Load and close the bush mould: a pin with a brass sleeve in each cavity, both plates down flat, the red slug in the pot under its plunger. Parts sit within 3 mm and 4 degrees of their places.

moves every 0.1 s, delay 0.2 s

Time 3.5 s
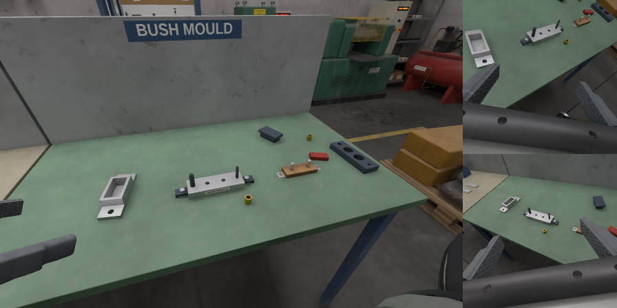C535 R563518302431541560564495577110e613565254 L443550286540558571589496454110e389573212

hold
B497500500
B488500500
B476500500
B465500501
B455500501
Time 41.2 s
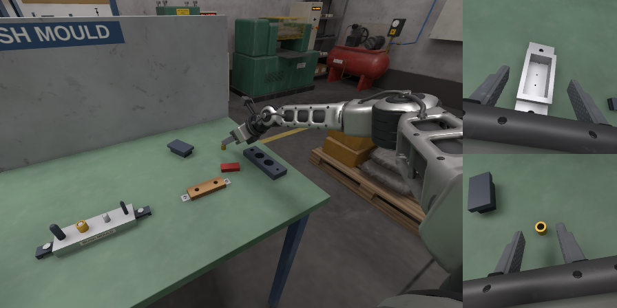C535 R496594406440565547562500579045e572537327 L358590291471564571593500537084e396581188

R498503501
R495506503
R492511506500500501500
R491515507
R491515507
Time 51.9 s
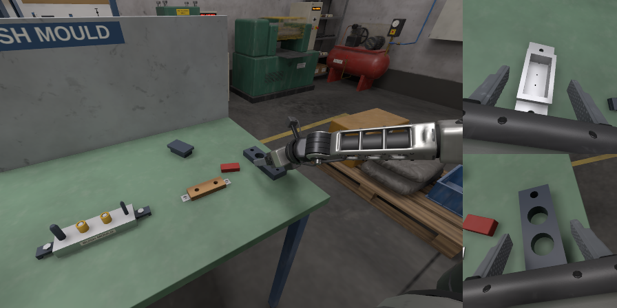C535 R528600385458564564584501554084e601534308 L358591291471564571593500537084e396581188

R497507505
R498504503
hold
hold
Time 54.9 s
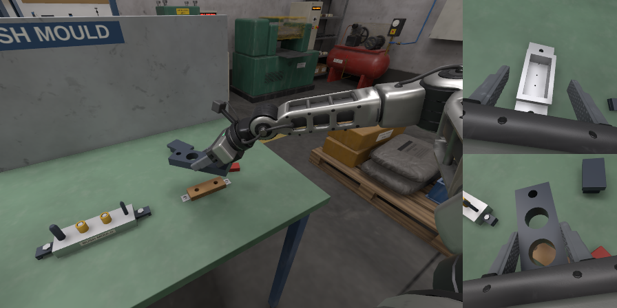C535 R472581354426565518525501597056e579525323 L358591291471564571593500537084e396581188

R456496471500482502500e464508513
R456496471501482502500e463509511
R456496471501482501500e461512509
R457496471500482501500e458515507
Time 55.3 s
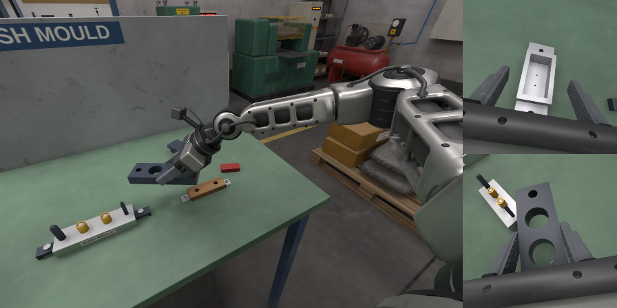C535 R452581341424565497496501600056e562528329 L358591291471564571593500537084e396581188

R457495471500482501500e455513504
R458495472500482501500e455514500
R462496474500484502500e457513497 Le501500500
R467497478500487502500e463510495
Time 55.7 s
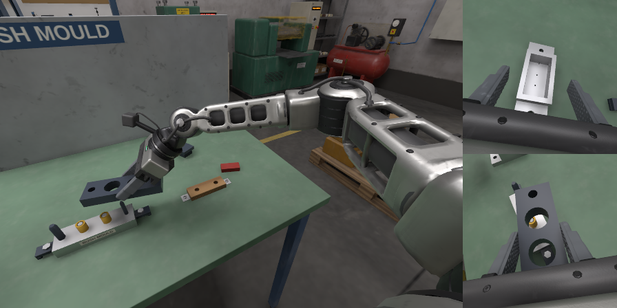C535 R432582328429565475468501595056e542535331 L358591291471564571593500537084e396581188

R475500483500489501500e469511494
R481500487500492501500e476509494
R491502493500496501500e486505497
R497501498e497502499
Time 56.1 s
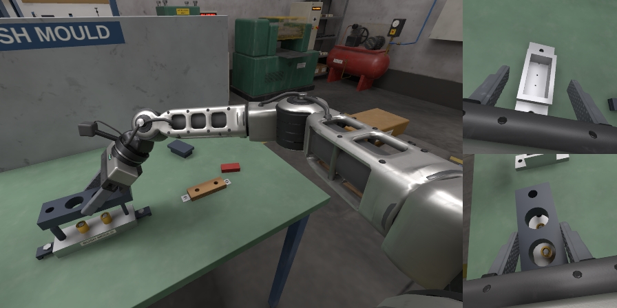C535 R420583320434565463452501587056e527539328 L358591291471564571593500537084e396582188

R501500501e501502500
R501500500e501502500
hold
R501497500499500501500
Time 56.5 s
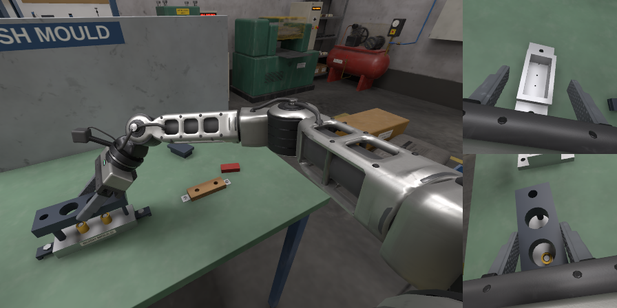C535 R419585320434565462451500587056e526541328 L358591291471564571593500537084e396582188

hold
R502497500
hold
R502500499
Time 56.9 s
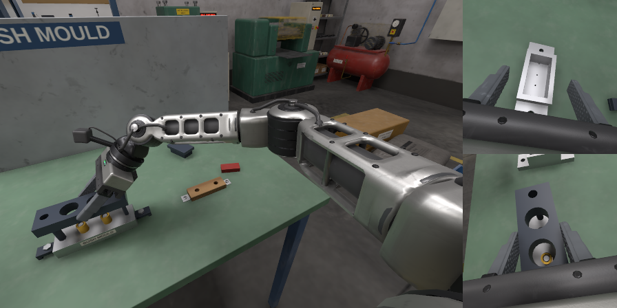C535 R419585320434564462451501587056e526541328 L358591291471564571593500537084e396582188

R502502499501500501500
R502504499
R501504500
R501508500
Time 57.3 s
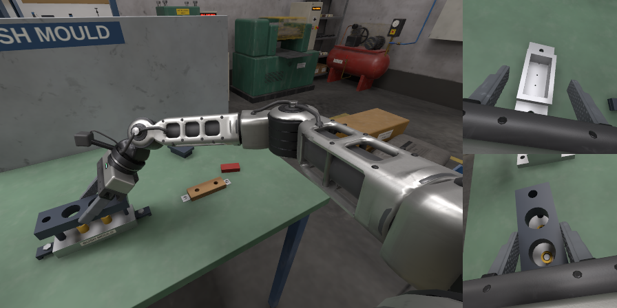C535 R420587319433565463451500587056e527542328 L358591291471564571593500537084e396582188

R501511500
R501514499
R501514499
R501512499
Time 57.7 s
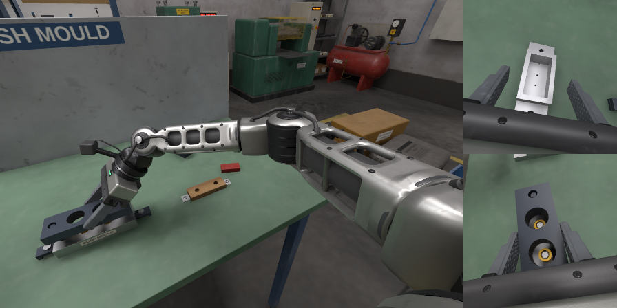C535 R420593320433564463451500587056e526546327 L358591291471564571593500537084e396582188

R501508499
R501502499
hold
hold
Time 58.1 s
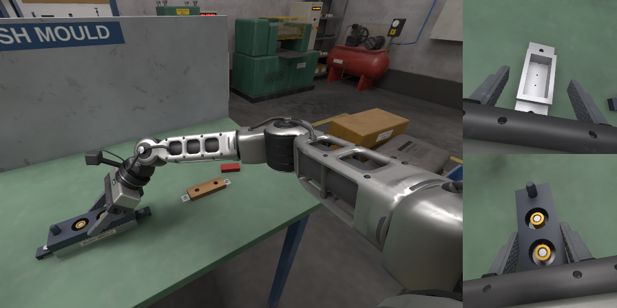C535 R419598319433564462451500587056e526549326 L358591291471564571593500537084e396582188

R501502499501500499514
hold
hold
hold
hold
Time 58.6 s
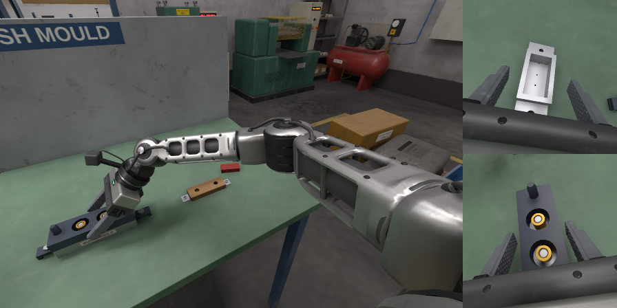C535 R419598319433564462451499587070e526549327 L358591291471564571593500537084e396582188

hold
hold
hold
L499503503
L498508505
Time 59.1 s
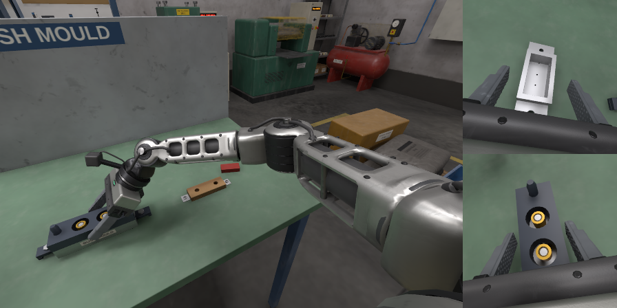C535 R420598319433565463451499587070e526548326 L358591291471564571593500537084e396582188

L497513508
L496517511500499500500
L495516511
L496514509
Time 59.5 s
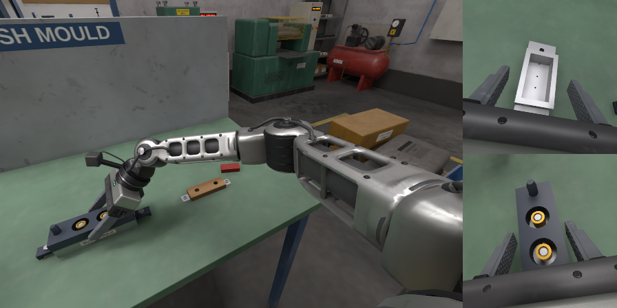C535 R420598319433565463451499587070e526548326 L357596295471564571593500538084e397583191

L497511507
L499509505
L499505503
hold
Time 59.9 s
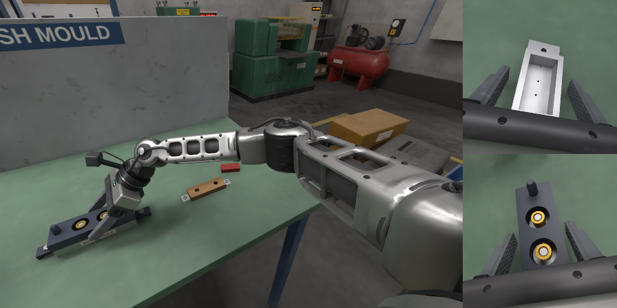C535 R420598319433565463451499587070e526548326 L355602298471564571593500538084e398585194

hold
L500500499500500500460
L500500499500500500460
L500499500500500500460
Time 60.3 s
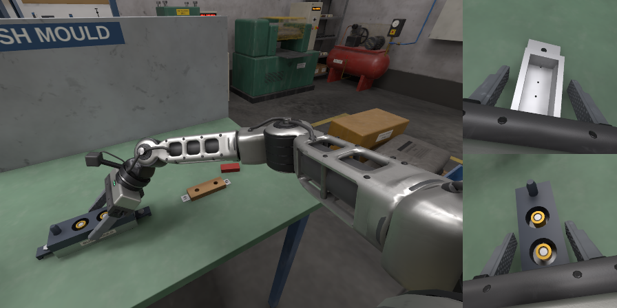C535 R420598319433565463451499587070e526548326 L355602298471564571593500538073e398585195

L500499500500500500490
L500499500500500500490
L500499500500500500490
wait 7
L500498500
hold
hold
R504494502 L502492501500501500500
R508487505 L505485503500503500500
R514478508 L513471506500508500500
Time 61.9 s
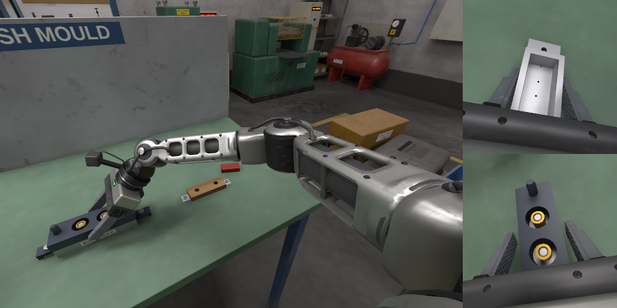C535 R420598319433565463451500587070e527548327 L355602298471564571593500538056e398585195

R521473511 L521460508501513501500
R532479519500502500500e531486508 L527456510502516501500
R541490526499504500500e540492506 L530459511501517500500
R544497529499505500500e542497503 L531468511501518500500
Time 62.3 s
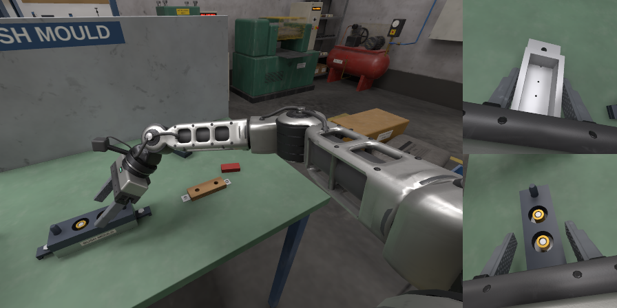C535 R427588324433565463451499587070e536542330 L362590301482565574597500524056e393580197

R545499530500506500488e542499500 L530478511501518501500
R545500530500506500500e539499498 L530488511501518500500
R545500530500505501500 L530492511501518500500
R545500530500505501500 L531496510501518500500
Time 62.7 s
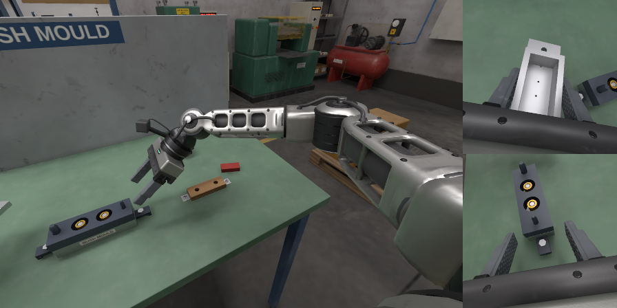C535 R447586337430565469459500591058e555541330 L376579306503565576600500496056e391576203

R545500529500506500500 L531496510501518500500
R545500529499506500500 L530496510501518500500
R545500530499505500500 L530497509501518500500
R545500531500505500500 L530497509501518500500
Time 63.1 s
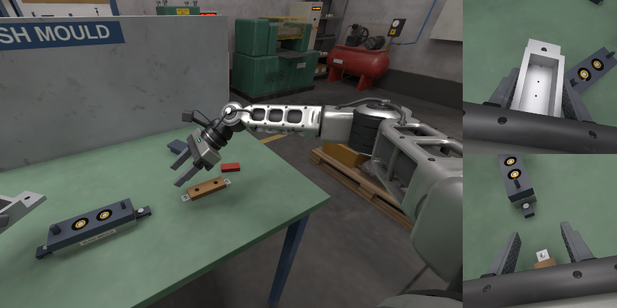C535 R467587351427564475467500595058e570541327 L389578311525565572595500468056e391575210

R544500530500506500500 L530497509501518500500e506501522
R544500529500506500500 L529497508500518500500
R542501528500505500500 L529497508500518499500
R538504525500505501500e509498496 L529496508501517499500
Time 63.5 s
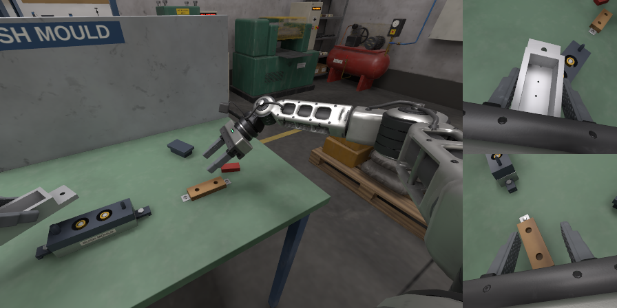C535 R487587364425564481476500597058e579541323 L402579315544565562582500442056e393575219

R534507522500505501500 L529497508501517500500
R530512520500504500500 L526498507501516500500
R526518518500503500500 L522499506501514499500
R517516512500502500500 L517501505501511499500
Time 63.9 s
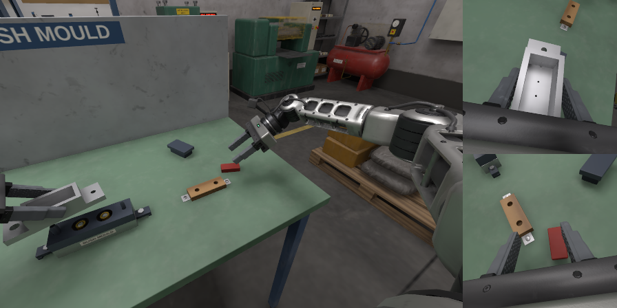C535 R505590377423563487484500599058e581542322 L417579320561564547561500421056e395573229

R509513506 L513502503500508500500
R504507502501501500500 L507503501500504500500
L502502500
L499502499
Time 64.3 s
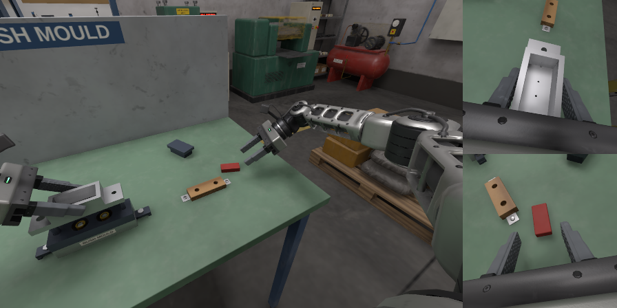C535 R510596380423563488485500599058e580545322 L423580321566564538550500414056e398572234

L499500499
L499499499
hold
hold
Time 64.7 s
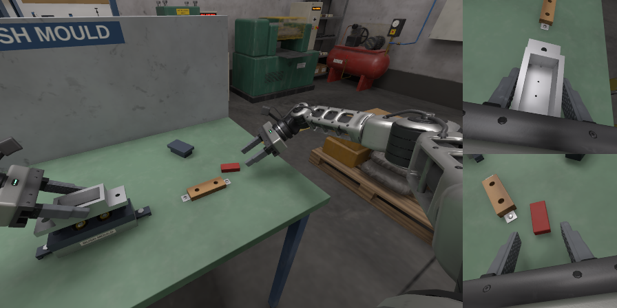C535 R510596380423563489486500599058e580545322 L423582322566564538550500414056e398573234

hold
hold
hold
R501499499
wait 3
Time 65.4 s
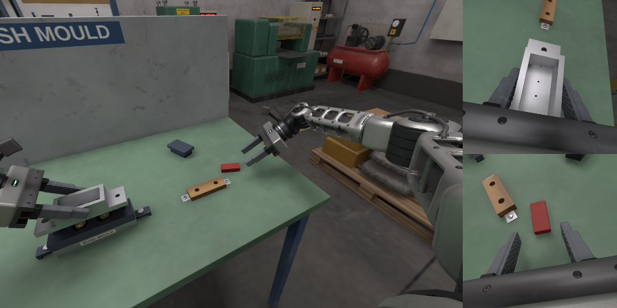C535 R510596380423563489486500599058e581544322 L422582321566564539550500414056e398573234

L500500499500501499500
L501502498
L501504498
L500505499
L500507499
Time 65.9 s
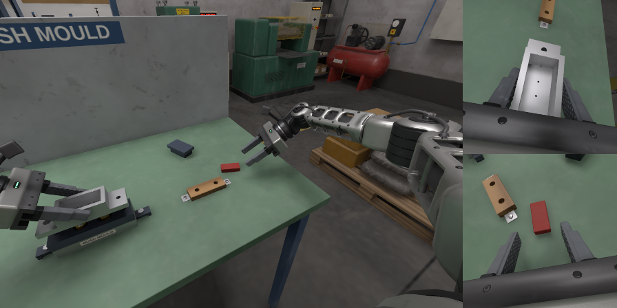C535 R510596380423563489486500599058e581544322 L423584321567564538549499413056e398574234

L500508500
L500510499
L500507499
L500502499
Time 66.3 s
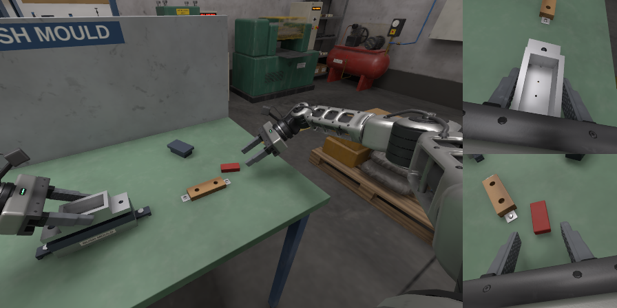C535 R510596380423563489486500599058e581544322 L423589321567564538550499413056e399575233

hold
hold
L500500499500500499514
hold
hold
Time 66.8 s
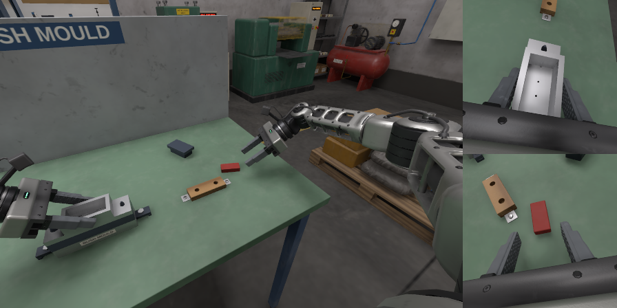C535 R510596380423563489486500599058e581544322 L423590321567564538550500413056e399576233

L500502499500500500500
hold
hold
hold
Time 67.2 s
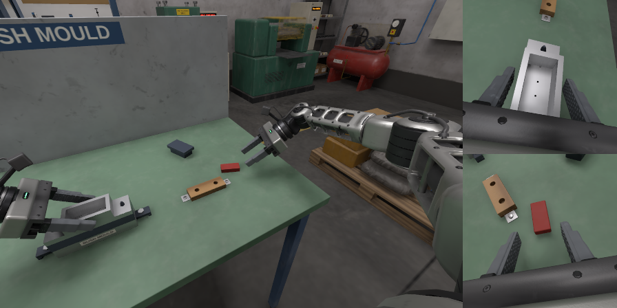C535 R510596380423563489486500599058e581544322 L423590321567564538550500413070e399576232

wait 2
L500501500
hold
L500501500
hold
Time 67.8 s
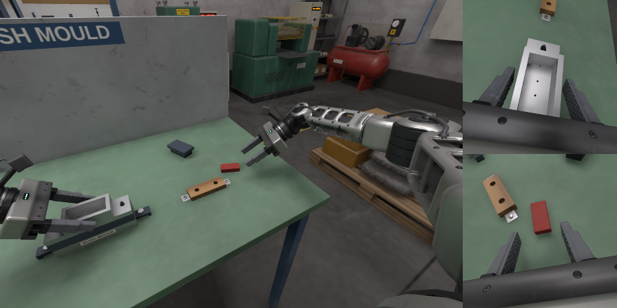C535 R510596380423563489486500599058e580544322 L423590321567564538550500413070e399576232

hold
R496504500
R491508499
R487511499499500499500
R485513499
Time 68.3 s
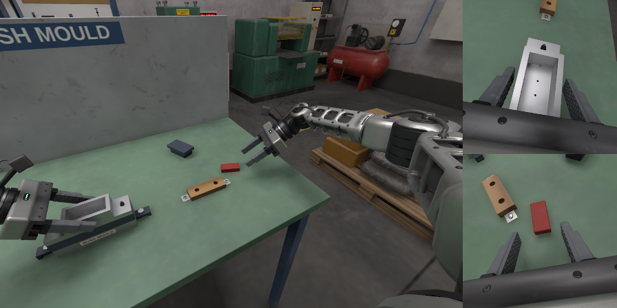C535 R509597380423563489486500599058e579545322 L423591321567564538550500413070e399576232

R487512498
R491509498
R495504500
hold
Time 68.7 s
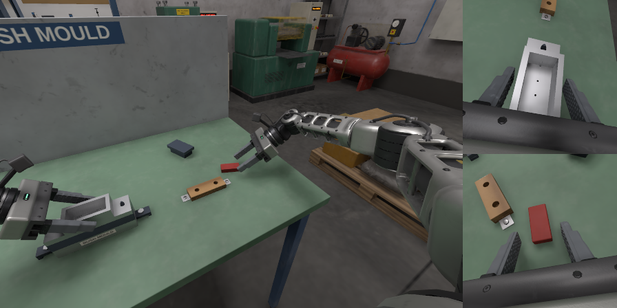C535 R503602379423563489486501599058e576548323 L423591321567564538550500413070e399576232

R500500500
R500500499500500500466
hold
R500500500
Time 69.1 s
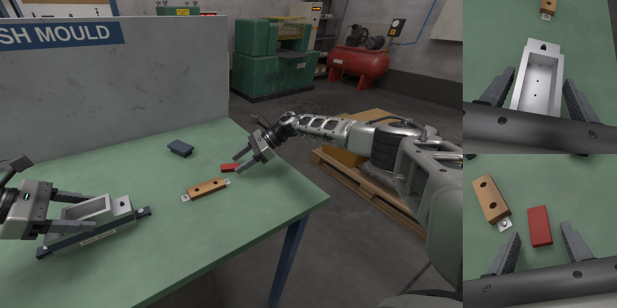C535 R502603379423563489486501599058e575548324 L423590321567564538550500413070e399576232

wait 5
R500500501
hold
hold
hold
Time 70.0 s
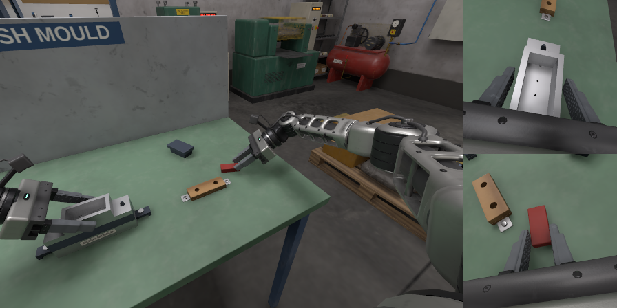C535 R502603380423563489486501599028e575548324 L423590321567564538550500413070e399576232

R498495499 L497495499
R496488497 L493489496
R491478493500499499500 L487480493500498500500
R486469489500498498500 L482473492500495500500e491494494
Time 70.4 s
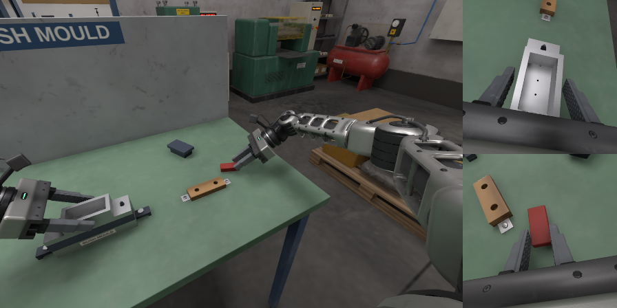C535 R501600379424563489486501599028e576547323 L421588320567564538550500413070e398575232

R482462487501497497500 L477473491500490500500e490495489
R479459485501497496500 L473478491500485500500e489497483
R476461482500496496500 L471486490500483500500
R472465479500496496500 L470493490500483500500
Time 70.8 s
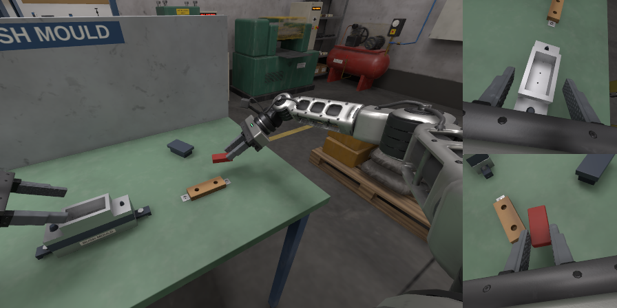C535 R494584373427567487482500598028e578539324 L411577317560564548562500422070e393573227

R467472476501496495500e488483506 L470498490500483500500
R464480473501495495500e483484508 L470500490500483500500
R461488472502494495500e477486508 L469500490500483500500
R460494472502494494500e474491508 L469500490500483500500
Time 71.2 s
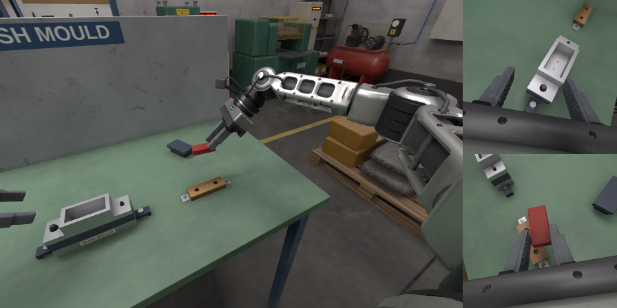C535 R480572363433572483476501597028e572532327 L398575312546564562581500441070e390573216

R460498471502495494500e470493508 L472501490500483500500
R460501470501495494500e466491507 L474502490500484500500
R460502471502495494500 L476503492500487500500
R460500472502495494500 L478504493500489500500
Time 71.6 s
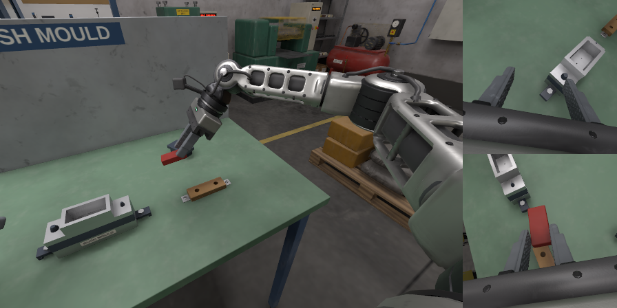C535 R462571350442579479468501595028e559528330 L385576308528564572593500463070e389574207

R460500471502494495500 L484506494499491500500
R460501471503494495500 L490506496500494500500
R460501471503495495500 L496504499
R460501472503495494500
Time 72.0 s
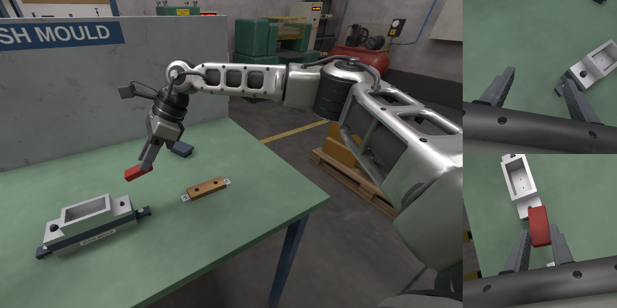C535 R444571337451584478459501591028e540525331 L378578305518564575597500477070e389574202

R463501474502495495500 L500500500
R467501476502496496500
R474504481502497497500
R480506486502497497500
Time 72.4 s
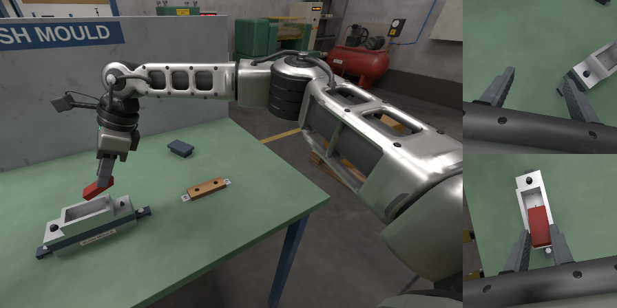C535 R427572325460589477453501588028e520522326 L378578305518564575597500477070e389574202

R489508492
R497508497
R500505500
hold
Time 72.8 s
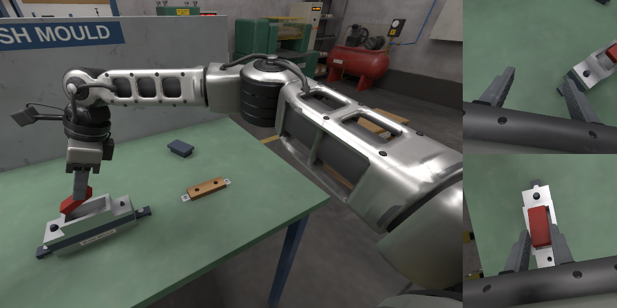C535 R422575321463590478451501587028e513523323 L378578305518564575597500477070e389574202

hold
hold
R500505501
R500511501501500500500
R500517500e500503500
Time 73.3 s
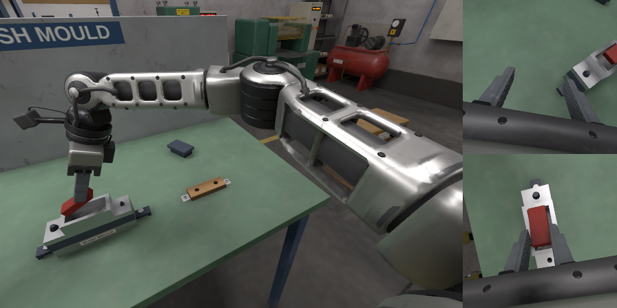C535 R421575321463590478451501587028e513524323 L378578305518564575597500477070e389574202

R500519500
R500515500
R500510500
R500504500
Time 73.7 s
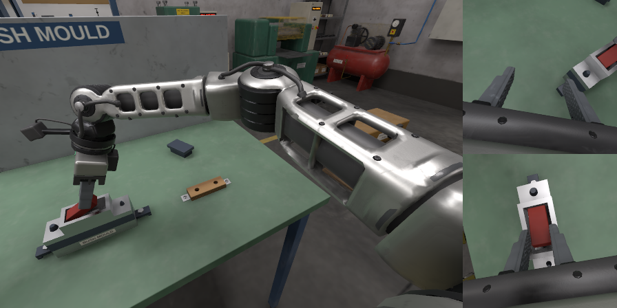C535 R421583321463590479451500587028e513526323 L378578305518564575597500477070e389574202

hold
hold
R500500500500500500516
hold
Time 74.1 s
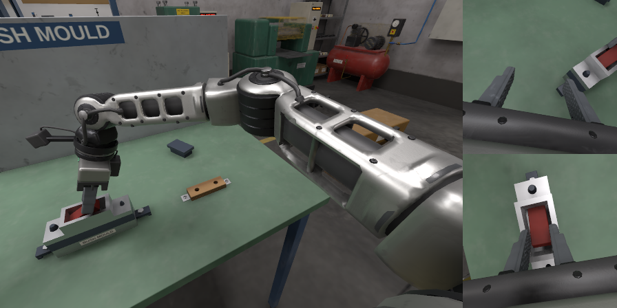C535 R421584321463590479451500587028e513527323 L378578305518564575597500477070e389574202

hold
hold
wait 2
R504496502
R507491505
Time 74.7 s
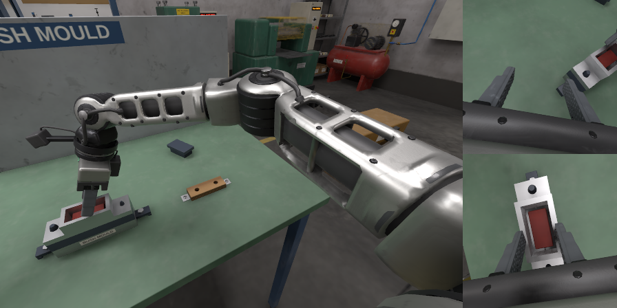C535 R421584321463590479451500587044e513527323 L378578305518564575597500477070e389574202

R512487513499503502500
R517487522498508503500
R518493530498512505500
R516500534498514506534
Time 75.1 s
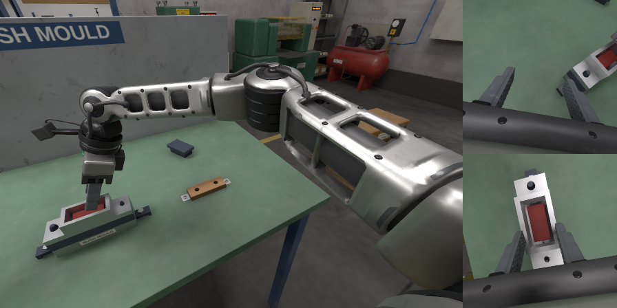C535 R426580325460590479454500589044e520525326 L378578305518564575597500477070e389574202

R516503536498516506500
R516503536498516506500
R516503537498516507500
R516503537499516507500
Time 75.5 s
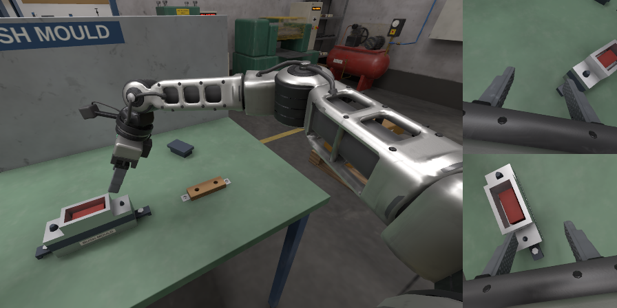C535 R433580340449585487475500597078e532527330 L378578305518564575597500477070e389574202

R517503537500516507500
R517503538500516507500
R517503538500516507500
R517503538501516507500
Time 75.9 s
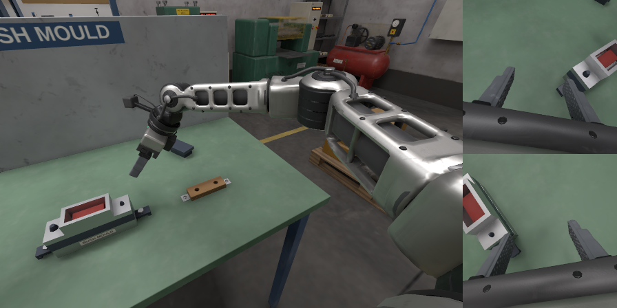C535 R440581357438579500500500600078e542530331 L378578305518564575597500477070e389574202

R517503538501516506500
R517503538502517506500
R518503538502517507500e510500501
R518502538503516507500
